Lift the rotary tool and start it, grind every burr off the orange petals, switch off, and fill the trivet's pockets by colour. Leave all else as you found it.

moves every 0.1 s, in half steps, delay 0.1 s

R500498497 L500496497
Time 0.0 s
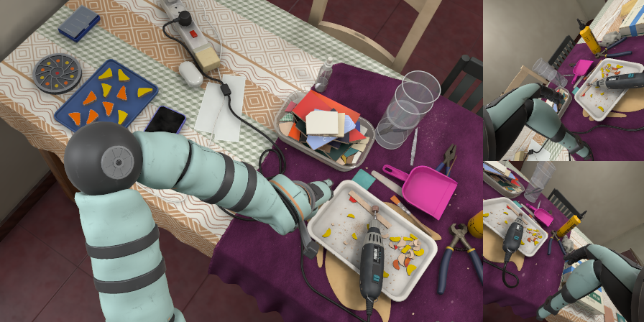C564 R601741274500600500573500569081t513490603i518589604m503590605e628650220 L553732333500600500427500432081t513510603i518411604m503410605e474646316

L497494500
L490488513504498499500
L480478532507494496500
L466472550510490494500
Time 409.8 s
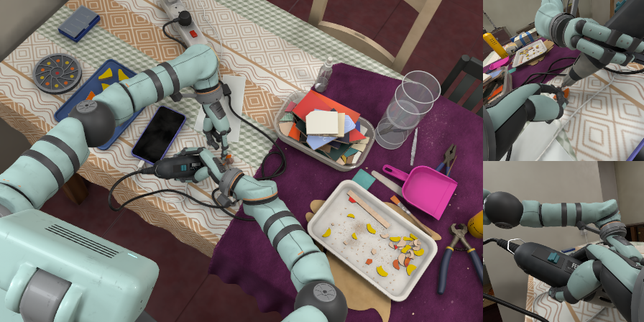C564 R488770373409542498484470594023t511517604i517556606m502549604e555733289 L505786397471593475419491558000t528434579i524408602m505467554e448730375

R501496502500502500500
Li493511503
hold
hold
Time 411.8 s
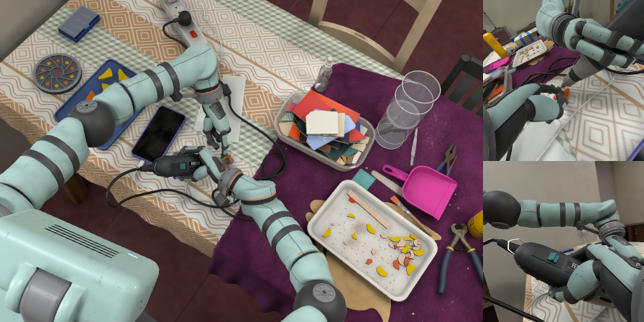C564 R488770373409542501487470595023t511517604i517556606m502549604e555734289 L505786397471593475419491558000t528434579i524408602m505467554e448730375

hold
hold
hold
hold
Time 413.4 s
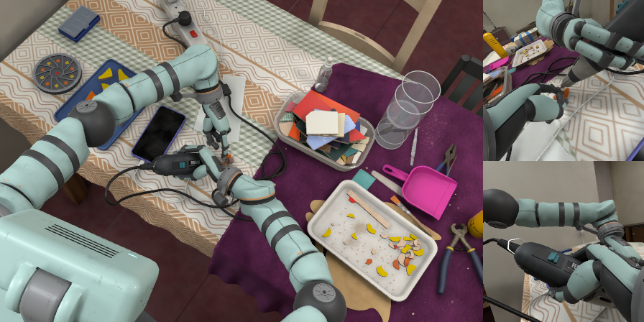C564 R488770374410543502488470595023t511517604i517556606m502549604e554734289 L505786397471593475419491558000t528434579i524407602m505467554e448730375

hold
hold
hold
hold
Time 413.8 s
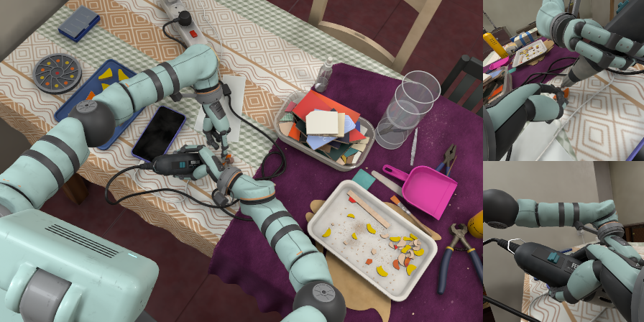C564 R488770374409542502488470595023t511517604i517556606m502549604e554734289 L505786397471593475419491558000t528434579i524408602m505467554e448730375

hold
R501496502
R501496502500502500500
hold
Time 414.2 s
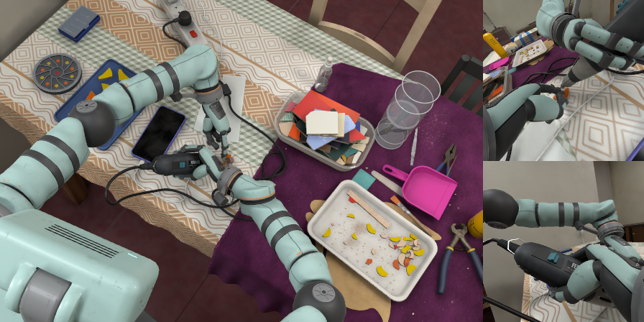C564 R488770374409542502488470595023t511517604i517556606m502549604e554734289 L505786397471593475419491558000t528434579i524408602m505467554e448730375

R500498500
hold
hold
hold
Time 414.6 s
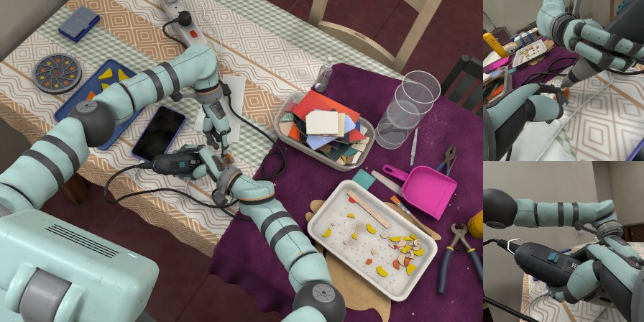C564 R488770375409542503489470595023t511517604i517556606m502549604e554734289 L505786397471593475419491558000t528434579i524408602m505467554e448730375

R500496500
hold
R501496502
hold
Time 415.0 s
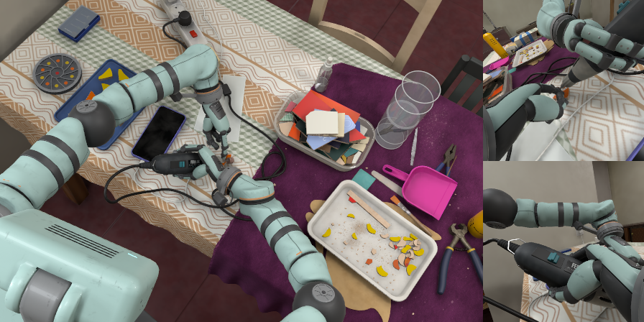C564 R488770375409542503489470595023t511517604i517556606m502549604e554734289 L505786397471593475419491558000t528434579i524408602m505467554e448730375

Li494512503
R500496500500502500500
hold
hold
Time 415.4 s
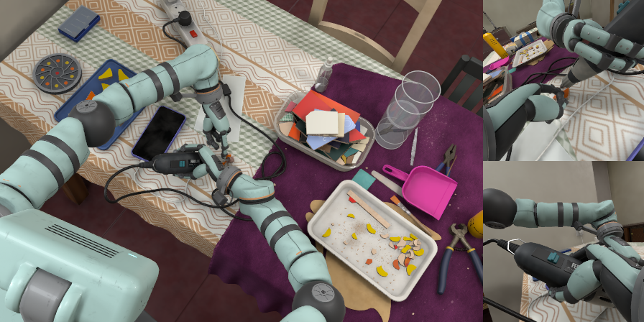C564 R488770375409542503490470595023t511517604i517556606m502549604e554734289 L505786397471593475419491558000t528434579i524408602m505467554e448730375

hold
R502498499500498500500
R503496497500496500500
hold
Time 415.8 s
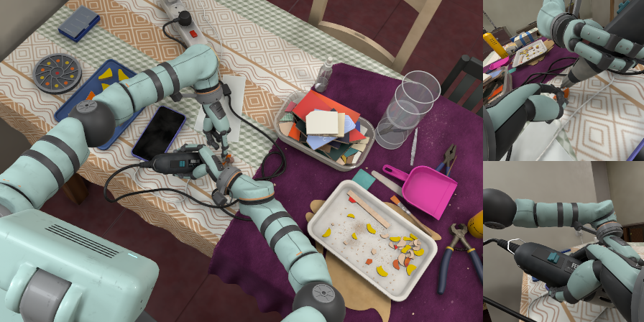C564 R488770375409542503489470595023t511517604i517556606m502549604e554734289 L505786397471593475419491558000t528434579i524408602m505467554e448730375

R502496499502498499500
hold
hold
hold
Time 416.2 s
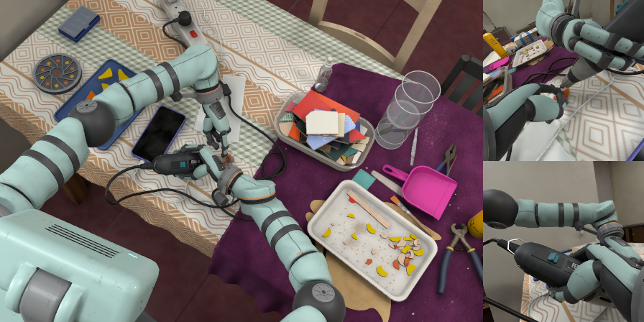C564 R488770375409542502488470595023t511517604i517556606m502549604e554734289 L505786397471593475419491558000t528434579i524408602m505467554e448730375

hold
hold
hold
R500498500
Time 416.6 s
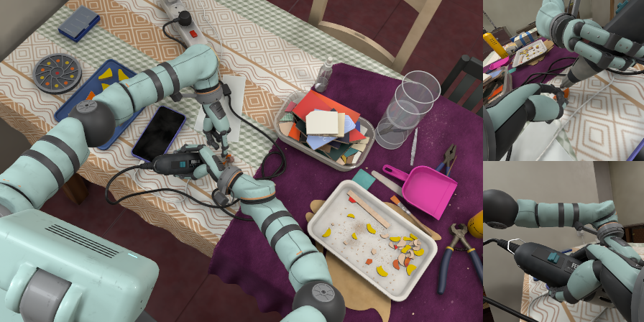C564 R488770375409542502488470595023t511517604i517556606m502549604e554734289 L505786397471593475419491558000t528434579i524408602m505467554e448730375

hold
hold
hold
hold
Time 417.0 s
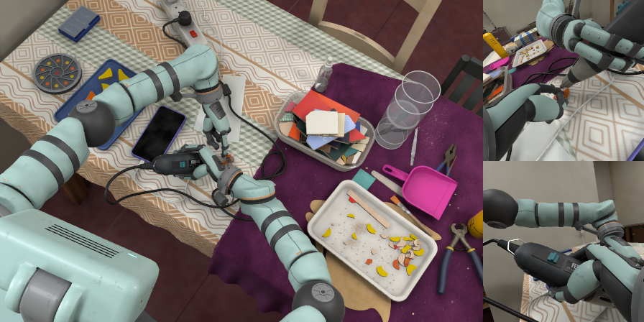C564 R488770375409542502488470595023t511517604i517556606m502549604e554734289 L505786397471593475419491558000t528434579i524408602m505467554e448730375

hold
hold
hold
hold
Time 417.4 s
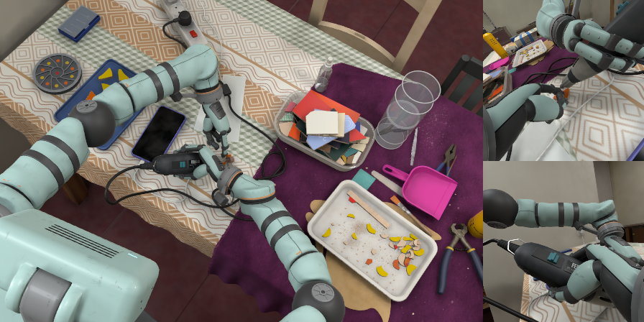C564 R488770375409542502488470595023t511517604i517556606m502549604e554734289 L505786397471593475419491558000t528434579i524408602m505467554e448730375

Li494511503
hold
hold
R503496500
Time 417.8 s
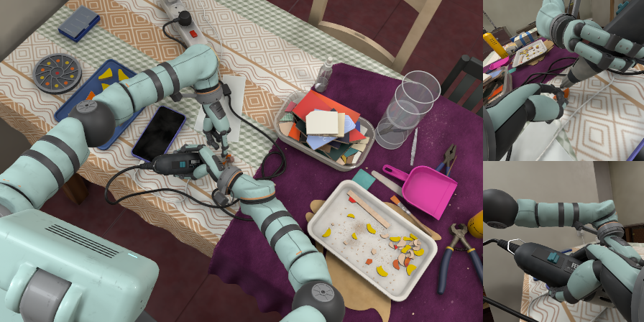C564 R488770375409542502488470595023t511517604i517556606m502549604e554734289 L505786397471593475419491558000t528434579i524408602m505467554e448730375

R503496500499498498500
R502498499
hold
hold
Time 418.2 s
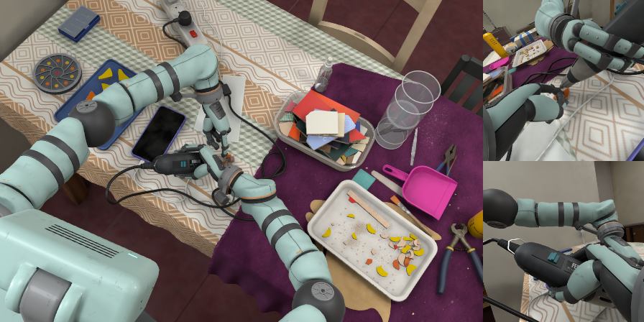C564 R488771375410543501487470595023t511517604i517556606m502549604e554733290 L505786397471593475419491558000t528434579i524408602m505467554e448730375

R502496499500498500500
R505496493500492500500
R507496489500488500500
hold
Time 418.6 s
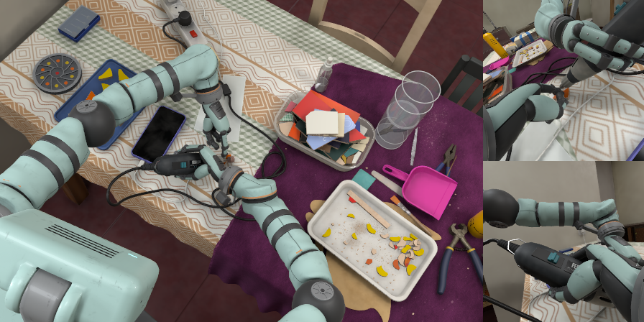C564 R489771374410543498484470594023t511517604i517556606m502549604e554733290 L505786397471593475419491558000t528434579i524408602m505467554e448730375

R500498497
hold
hold
hold
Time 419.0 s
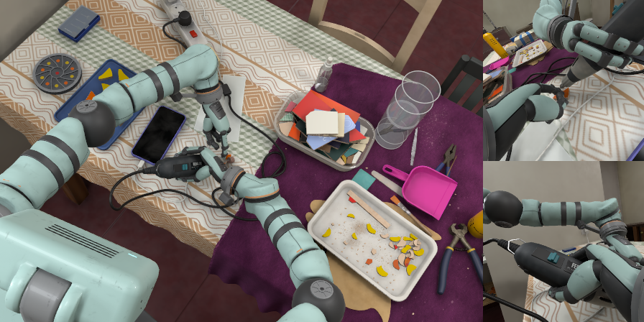C564 R489771373410543496482470594023t511517604i517556606m502549604e554733290 L505786397471593475419491558000t528434579i524408602m505467554e448730375

hold
hold
hold
hold
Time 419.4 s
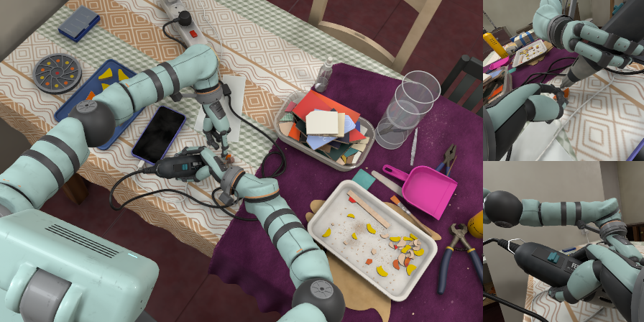C564 R489771373410543496482470594023t511517604i517556606m502549604e554733290 L505786397471593475419491558000t528434579i524408602m505467554e448730375

hold
Li493510503
hold
R501496502
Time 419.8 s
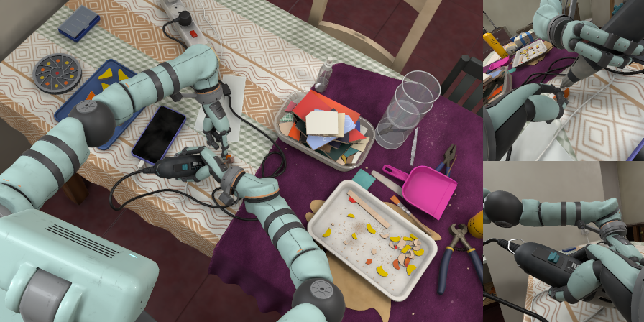C564 R489771373410543496482470594023t511517604i517556606m502549604e554732290 L505786397471593475419491558000t528434579i524408602m505467554e448730375

hold
R500496500
R500496500500500500500
hold
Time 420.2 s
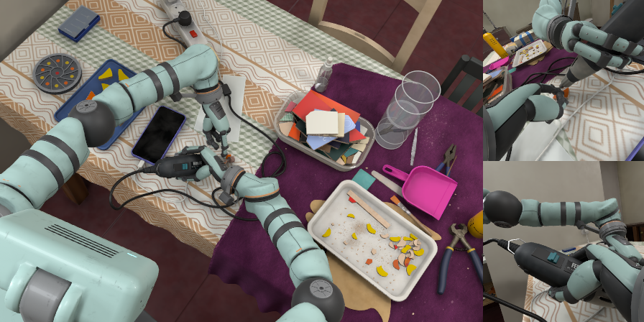C564 R489771373410543496482470594023t511517604i517556606m502549604e554732290 L505786397471593475419491558000t528434579i524407602m505467554e448730375

Li493511503
hold
R500496500500502500500
hold
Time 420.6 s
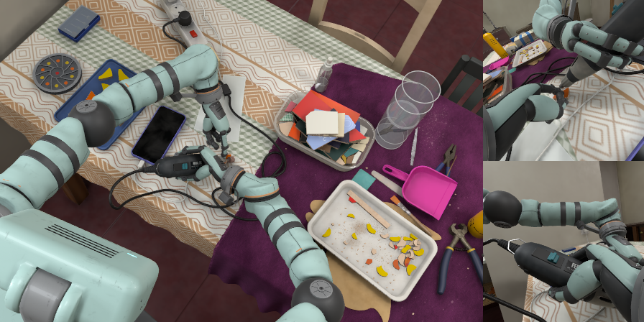C564 R489771373410542497483470594023t511517604i517556606m502549604e554733290 L505786397471593475419491558000t528434579i524407602m505467554e448730375

R500498500
hold
hold
R500496500
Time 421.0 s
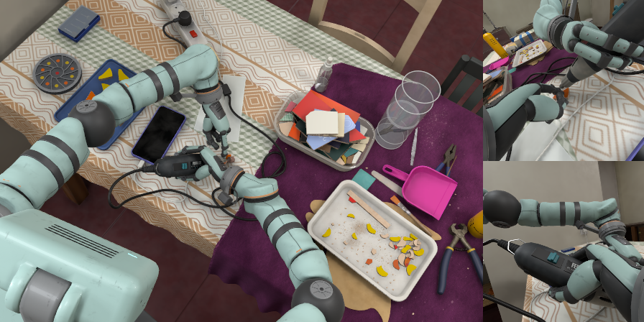C564 R489771374409542497484470594023t511517604i517556606m502549604e554733290 L505786397471593475419491558000t528434579i524408602m505467554e448730375

hold
R501496502500502500500 Li494511503
hold
R500496500
